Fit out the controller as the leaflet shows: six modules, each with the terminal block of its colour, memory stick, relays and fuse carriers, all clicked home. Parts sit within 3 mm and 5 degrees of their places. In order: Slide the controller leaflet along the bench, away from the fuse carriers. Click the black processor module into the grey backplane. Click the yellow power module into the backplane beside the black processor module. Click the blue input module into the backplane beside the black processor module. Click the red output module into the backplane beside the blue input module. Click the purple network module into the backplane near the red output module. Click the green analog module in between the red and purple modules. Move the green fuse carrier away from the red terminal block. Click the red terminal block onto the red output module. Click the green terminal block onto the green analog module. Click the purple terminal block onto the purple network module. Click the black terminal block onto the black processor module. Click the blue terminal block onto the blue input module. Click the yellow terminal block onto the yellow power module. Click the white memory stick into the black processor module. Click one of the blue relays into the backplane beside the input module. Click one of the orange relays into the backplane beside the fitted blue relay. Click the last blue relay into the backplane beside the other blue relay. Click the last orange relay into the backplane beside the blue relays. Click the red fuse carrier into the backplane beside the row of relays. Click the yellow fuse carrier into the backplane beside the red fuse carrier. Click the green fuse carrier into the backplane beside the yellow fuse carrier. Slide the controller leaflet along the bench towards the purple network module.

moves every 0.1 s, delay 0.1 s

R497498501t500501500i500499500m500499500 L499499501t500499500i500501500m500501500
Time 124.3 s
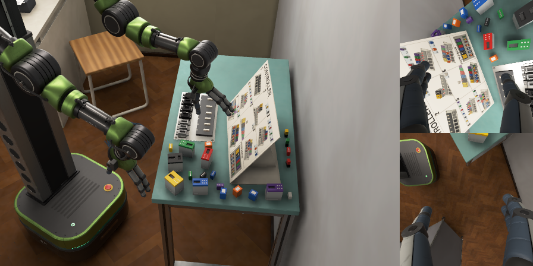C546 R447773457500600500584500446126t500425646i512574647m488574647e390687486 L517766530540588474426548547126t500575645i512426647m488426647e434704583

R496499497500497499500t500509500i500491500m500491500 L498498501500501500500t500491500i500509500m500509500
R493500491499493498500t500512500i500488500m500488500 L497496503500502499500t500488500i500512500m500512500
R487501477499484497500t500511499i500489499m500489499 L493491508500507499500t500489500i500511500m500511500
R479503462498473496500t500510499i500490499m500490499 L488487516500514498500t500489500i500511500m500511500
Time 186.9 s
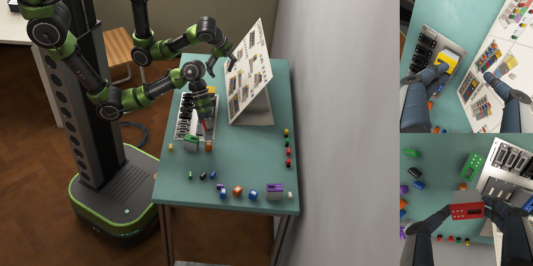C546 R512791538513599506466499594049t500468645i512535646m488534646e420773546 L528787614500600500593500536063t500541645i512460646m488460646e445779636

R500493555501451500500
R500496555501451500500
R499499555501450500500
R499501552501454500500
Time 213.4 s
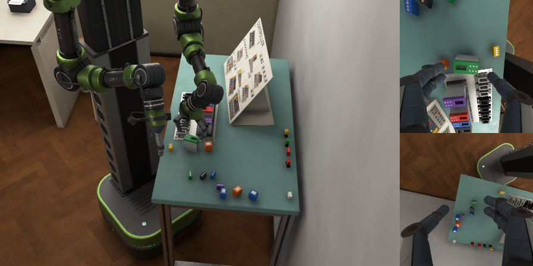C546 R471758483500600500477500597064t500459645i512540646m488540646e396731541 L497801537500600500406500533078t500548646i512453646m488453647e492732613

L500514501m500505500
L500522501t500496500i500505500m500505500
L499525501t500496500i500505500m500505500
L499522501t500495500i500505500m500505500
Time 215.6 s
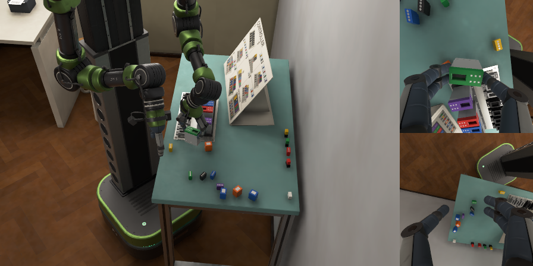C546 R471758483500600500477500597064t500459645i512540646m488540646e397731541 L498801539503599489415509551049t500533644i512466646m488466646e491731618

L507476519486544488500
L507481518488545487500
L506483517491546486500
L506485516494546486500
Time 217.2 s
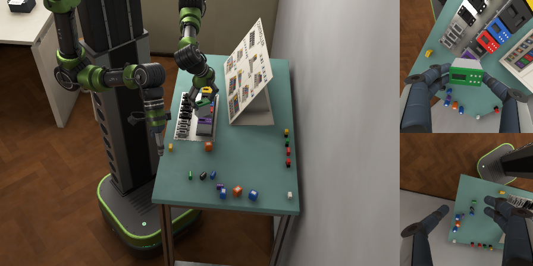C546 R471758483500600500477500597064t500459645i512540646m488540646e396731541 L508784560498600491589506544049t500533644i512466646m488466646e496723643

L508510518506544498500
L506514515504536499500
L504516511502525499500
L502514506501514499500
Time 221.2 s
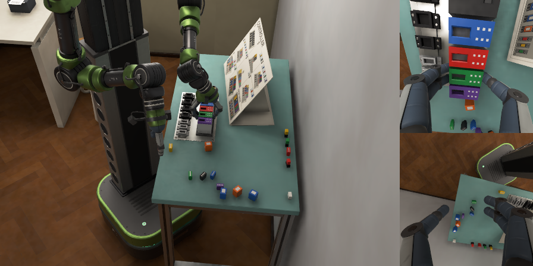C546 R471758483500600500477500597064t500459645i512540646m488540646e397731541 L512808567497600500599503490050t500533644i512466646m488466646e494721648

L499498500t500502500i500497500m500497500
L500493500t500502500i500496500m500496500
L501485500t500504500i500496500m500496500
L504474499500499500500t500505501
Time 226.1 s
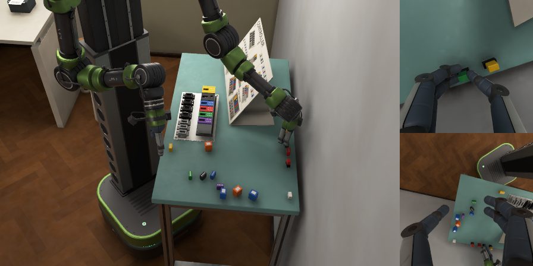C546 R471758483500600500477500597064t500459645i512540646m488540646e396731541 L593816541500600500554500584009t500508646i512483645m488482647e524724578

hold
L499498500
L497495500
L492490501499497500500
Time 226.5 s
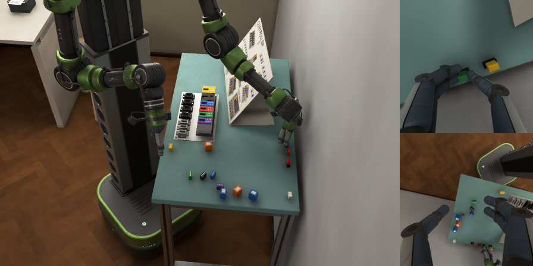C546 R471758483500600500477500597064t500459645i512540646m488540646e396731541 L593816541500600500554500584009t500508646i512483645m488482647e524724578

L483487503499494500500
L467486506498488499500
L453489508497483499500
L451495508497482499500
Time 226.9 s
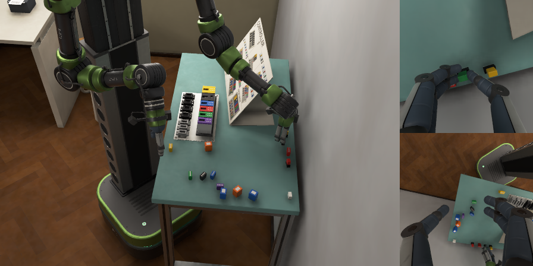C546 R471758483500600500477500597064t500459645i512540646m488540646e396731541 L587813542500600499547501588009t500508646i512483645m488482647e519727581

L458501507498484500500
L473504504499490500500
L485505502499494501500
L494504501
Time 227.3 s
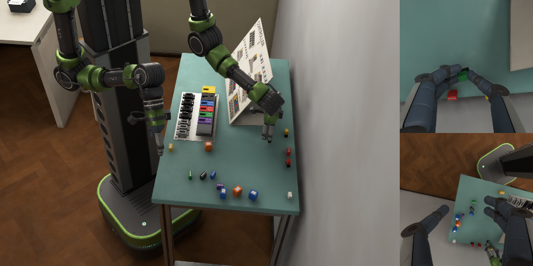C546 R471758483500600500477500597064t500459645i512540646m488540646e396731541 L574812544502600497532503595009t500508646i512483645m488482647e510730588

hold
hold
hold
hold
hold
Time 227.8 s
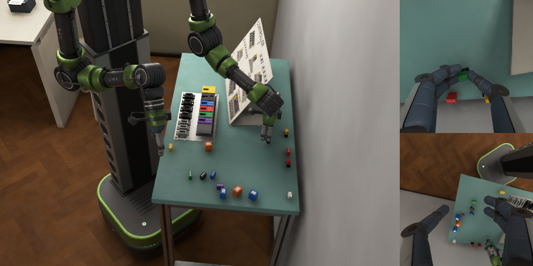C546 R471758483500600500477500597064t500459645i512540646m488540646e396731541 L573813544501600496531503595009t500508646i512483645m488482647e509730588

L499503500502500500500
L500506500503500501500
L500508500
L500507500
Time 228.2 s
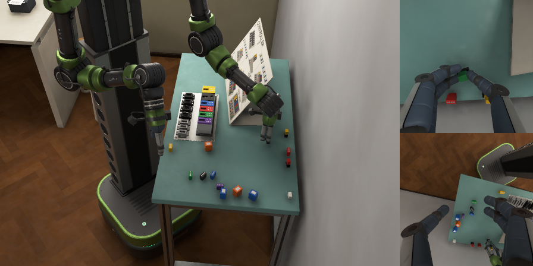C546 R471758483500600500477500597064t500459645i512540646m488540646e396731541 L573814544501600498531502595009t500508646i512483645m488482647e510730587

hold
L499502500
hold
hold
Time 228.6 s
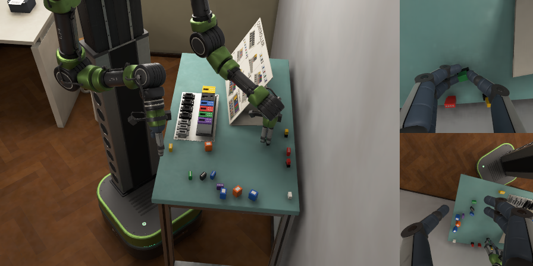C546 R471758483500600500477500597064t500459645i512540646m488540646e396731541 L573816544500600499531501595009t500508646i512483645m488482647e511729586

hold
Lt500493497m500511497
Lt500499500m500501500
Lt500501500i500498500m500499500
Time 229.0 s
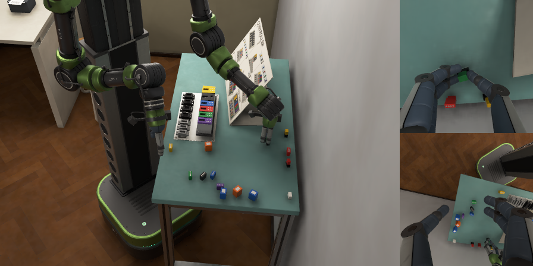C546 R471758483500600500477500597064t500459645i512540646m488540646e396731541 L573816544500600499531501595010t500509646i512483645m488481647e511729586

Lt500503500i500497500m500498500
Lt500504499i500495500m500497499
L499498501t500512499i500491500m500493499
L499492501t500518499i500487501m500489499
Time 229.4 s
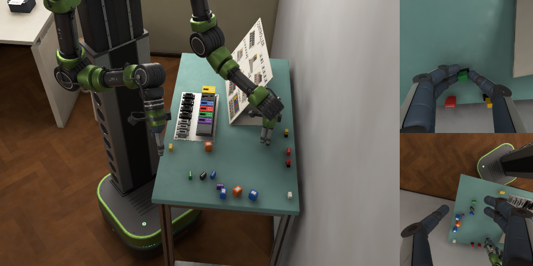C546 R471758483500600500477500597064t500459645i512540646m488540646e396731541 L573816544500600499531501595017t500513646i512479645m488478647e511729586

L501485500500499499500t500514500i500491501m500493500
L507477495498495497500i500497501m500499500
L516472489497488494500t500502500i500502501
L532475478494478488500i500503501
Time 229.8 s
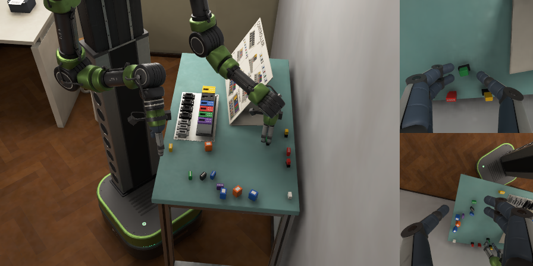C546 R471758483500600500477500597064t500459645i512540646m488540646e396731541 L574812543502600498528501596040t500528646i512470646m488471646e511730587

L544483469493469483500
L548495467494466481500m500501500
L543503470495470483500
L529507480497479488500
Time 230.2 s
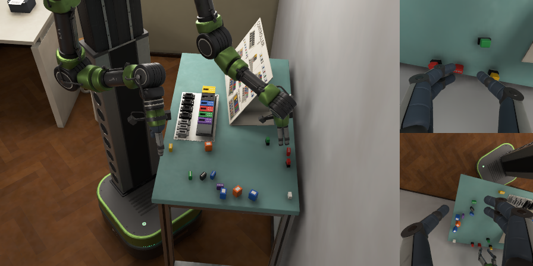C546 R471758483500600500477500597064t500459645i512540646m488540646e396731541 L588807534521598495497506600039t500528645i512472647m488472646e518727580

L515506490
L505503497499495497500
L501501500
hold
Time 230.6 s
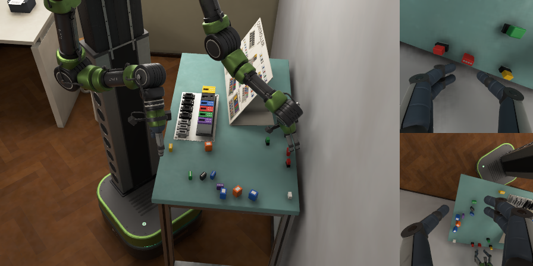C546 R471758483500600500477500597064t500459645i512540646m488540646e396731541 L594809530529596496483509598038t500528645i512473647m488473646e524722572

hold
hold
L500506500i500501500
L500513500t500495499i500504499m500503499
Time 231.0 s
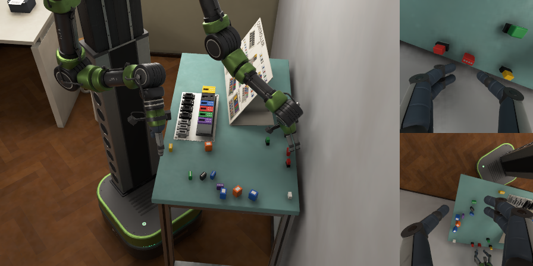C546 R471758483500600500477500597064t500459645i512540646m488540646e396731541 L594809530529595496483509598038t500528645i512473647m488473646e525722572

L499519500t500498500i500502500m500502500
L499522501t500494499i500505499m500504500
L499519500t500501500i500501500m500501500
L499515501i500499500
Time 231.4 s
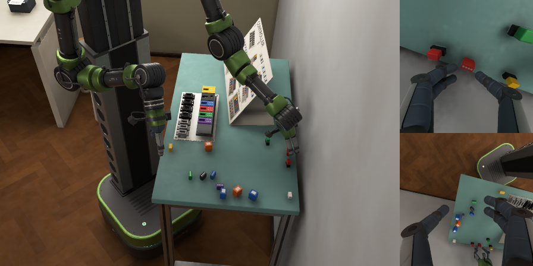C546 R471758483500600500477500597064t500459645i512540646m488540646e396731541 L595815530529596496483509598031t500524645i512476646m488476646e527720569

L499508500m500499500
Li500499500
hold
hold
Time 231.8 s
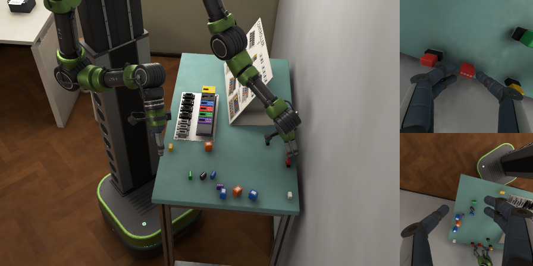C546 R471758483500600500477500597064t500459645i512540646m488540646e396731541 L594819529529596496483509598034t500526645i512475646m488475646e530718567

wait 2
Lt500487501i500510501
Lt500485499i500515497
Lt500484498i500516496
Lt500482495i500518493
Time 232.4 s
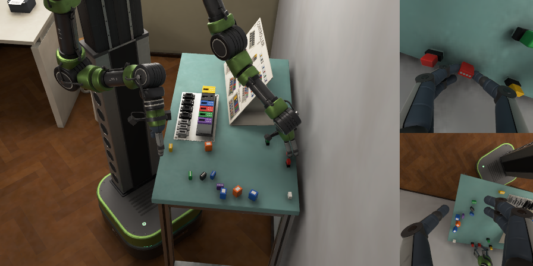C546 R471758483500600500477500597064t500459645i512540646m488540646e396731541 L595819529529596496483509598023t500518646i512481647m488475646e530718567

Lt500481495
Li500519493
Lt500485494i500521492
Lt500486495
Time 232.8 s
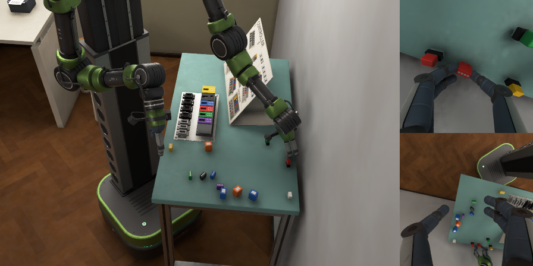C546 R471758483500600500477500597064t500459645i512540646m488540646e396731541 L595819529529596496483509598020t500513647i512478647m488475646e530718567

hold
hold
L499496501
L499493501
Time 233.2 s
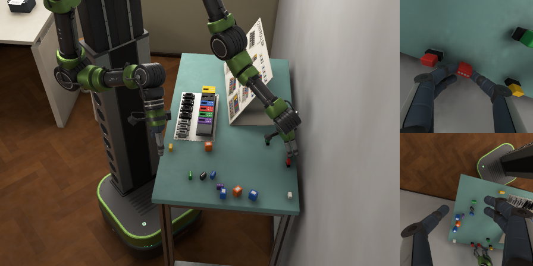C546 R471758483500600500477500597064t500459645i512540646m488540646e396731541 L595819529529596496483509598020t500514647i512478647m488475646e530718567

L498487502
L496481503500501500500
L490474506500504500500
L484469509500508500500
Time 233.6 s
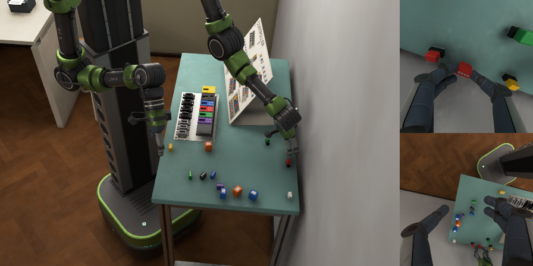C546 R471758483500600500477500597064t500459645i512540646m488540646e396731541 L594814530529596496483509598020t500514647i512478647m488475646e527720569

L474465514500513500500
L464463519500518500500
L454463525500523500500
L445464530500527500500
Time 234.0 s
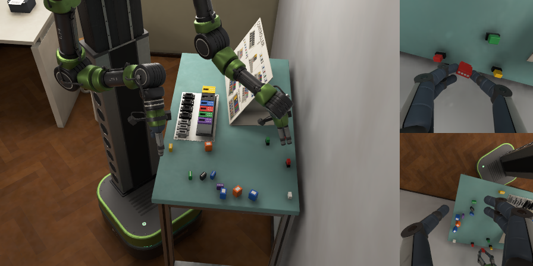C546 R471758483500600500477500597064t500459645i512540646m488540646e396731541 L586803534528596492498509600020t500514647i512478647m488475646e515728581

L439467534500531500500
L437470536500532500500
L440475533500531500500
L447480530500528500500
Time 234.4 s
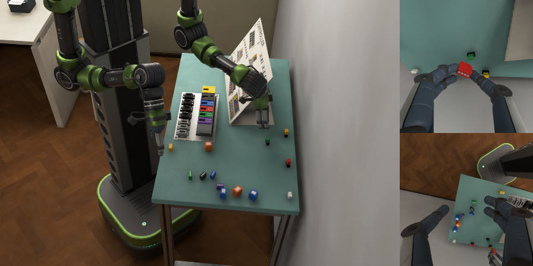C546 R471758483500600500477500597064t500459645i512540646m488540646e396731541 L567793544523596482531510595020t500514647i512478647m488475646e496732601

L451485527500526500500
L452488526500525500500
L446490529500528500500
L439490533500531500500
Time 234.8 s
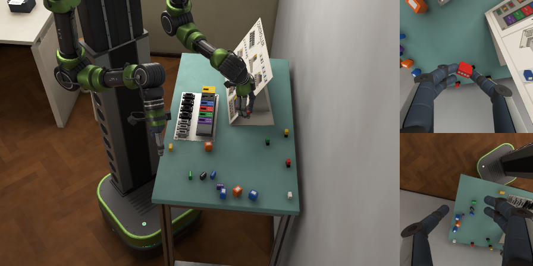C546 R471758483500600500477500597064t500459645i512540646m488540646e397731541 L550788553517596477557509581020t500514647i512478647m488475646e482730620

L432493537500535500500
L430497539500536501500
L432504537500535501500
L438511534500532501500
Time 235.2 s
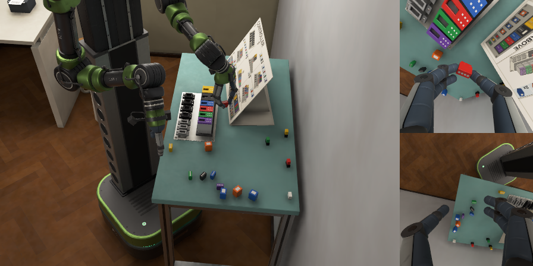C546 R471758483500600500477500597064t500459645i512540646m488540646e397731541 L529786565507596472584509554020t500514647i512478647m488475646e474720644

L450519527500526501500
L463525520499520501500
L477525512500513501500
L488521507
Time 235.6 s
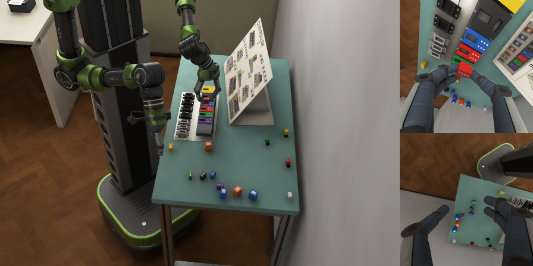C546 R471758484500600500477500597064t500459645i512540646m488540646e396731541 L512792574499596471596510527020t500514647i512478647m488475646e488709665

L494513502
L497508501
hold
hold
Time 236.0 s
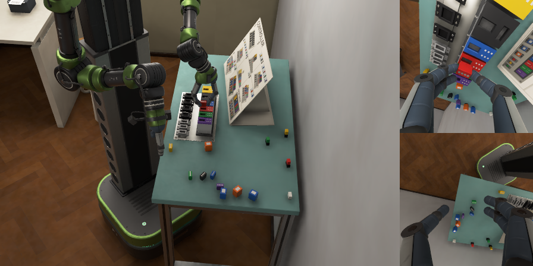C546 R471758484500600500477500597064t500459645i512540646m488540646e397731541 L510797575497596472597510524020t500514647i512478647m488475646e495708666

hold
hold
L500502500499501500500
L500505500498501500500
L500507501
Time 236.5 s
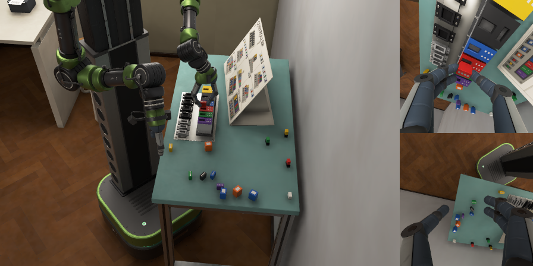C546 R471758484500600500477500597064t500459645i512540646m488540646e396731541 L510797575497596472597510523020t500514647i512478647m488475646e495708666

L499508500
L499509500
L499510500
L500510500
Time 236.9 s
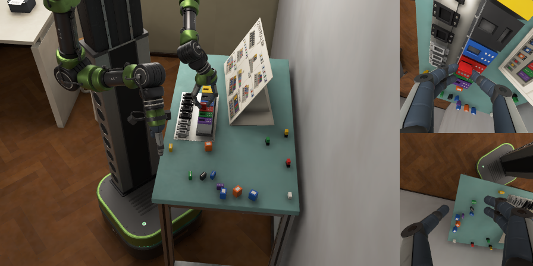C546 R471758484500600500477500597064t500459645i512540646m488540646e396731541 L510799575497595470597510523020t500514647i512478647m488475646e494708666

L500511500
L499511500
L499512501
L499512501
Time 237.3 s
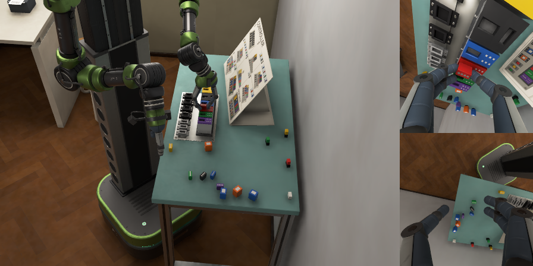C546 R471758484500600500477500597064t500459645i512540646m488540646e396731541 L511802575497595470597510523019t500513646i512478647m488475646e493709665

L499511501t500490496
L498507501t500490497
L498503501
L499499501
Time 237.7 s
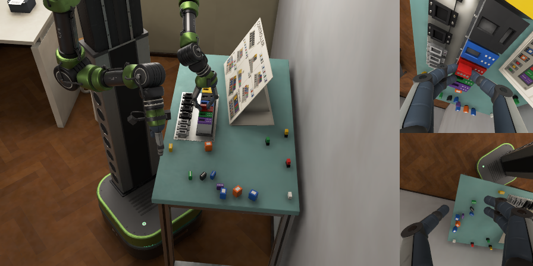C546 R471758484500600500477500597064t500459645i512540646m488540646e396731541 L511802575497595470597510523019t500513646i512477647m488475646e493709665

L499497501
hold
hold
hold
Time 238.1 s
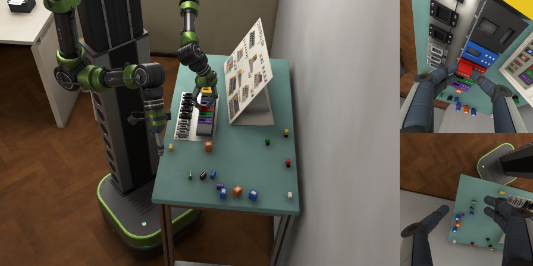C546 R471758483500600500477500597064t500459645i512540646m488540646e397732541 L511801575497595470597510523020t500514647i512478647m488475646e494709665

L499498500
hold
hold
L500498500
hold
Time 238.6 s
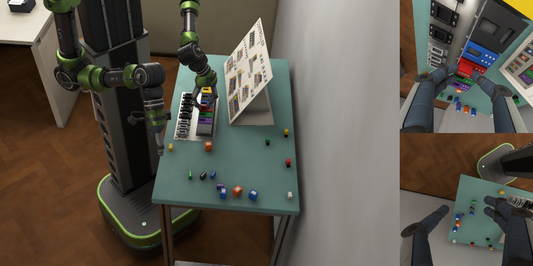C546 R471758484500600500477500597064t500459645i512540646m488540646e397731541 L511801575497595470597510523020t500514647i512479647m488475646e494709665

hold
L499498500
hold
hold
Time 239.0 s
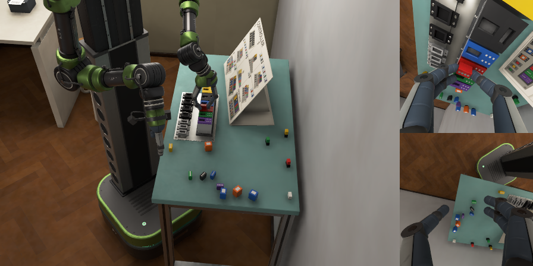C546 R471758484500600500477500597064t500459645i512540646m488540646e397731541 L511801575497595470597510523020t500514647i512478647m488475646e493709665

hold
L499496501
L499494501
L499491500
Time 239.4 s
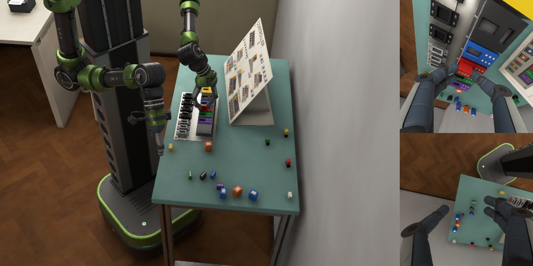C546 R471758484500600500477500597064t500459645i512540646m488540646e397731541 L511801575497595470597510523020t500514647i512478647m488475646e494709665

L499489500
L499487500
L499487500
hold
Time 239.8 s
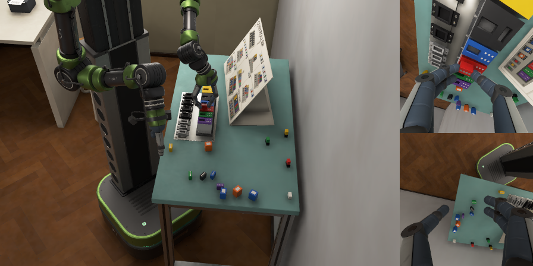C546 R471758484500600500477500597064t500459645i512540646m488540646e397731541 L511799575497595470597510523021t500516648i512480647m488475646e494708666

L499496501
L499499501i500511495
Lt500493497i500506497
hold
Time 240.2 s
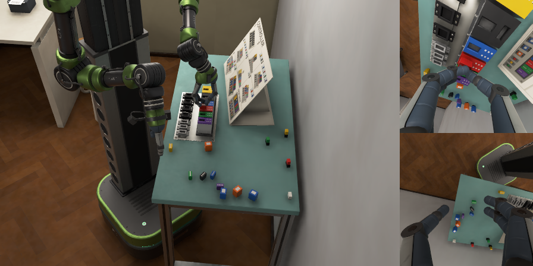C546 R471758484500600500477500597064t500459645i512540646m488540646e396731541 L511797575497595470597510523002t500505644i512497641m488475646e493708666

hold
Lt500519501i500481506m500503500
L499499501501500500500t500524501i500474506m500494500
L499499501504500500500t500532501i500467505m500486500
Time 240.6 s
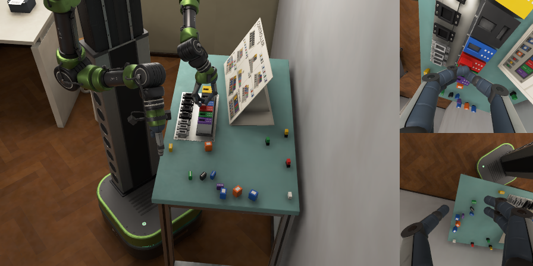C546 R471758484500600500477500597064t500459645i512540646m488540646e396731541 L511796575497595470597510523005t500507644i512494641m488476646e494707666

L499499501507500499500t500526501i500474502m500482501
L499500501510501499500
L499500501513501498500m500493500
L498501502515501498500
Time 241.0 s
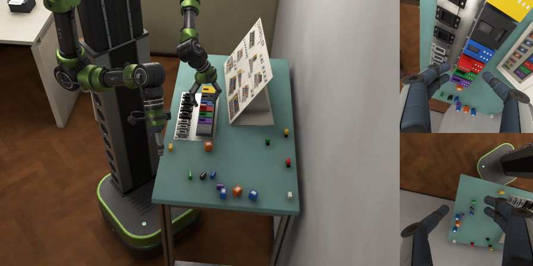C546 R471758484500600500477500597064t500459645i512540646m488540646e396731541 L510796575497597476597508523064t500541646i512460647m488460647e495709665

L498501502515501498500
L498502502514501499500
L499502501512501499500
L499502501509501499500
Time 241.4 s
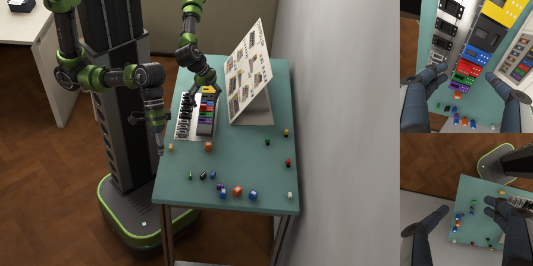C546 R471758484500600500477500597064t500459645i512540646m488540646e396731541 L510797576499600492597503523069t500544646i512458647m488458647e498714659

L499501501
hold
hold
hold
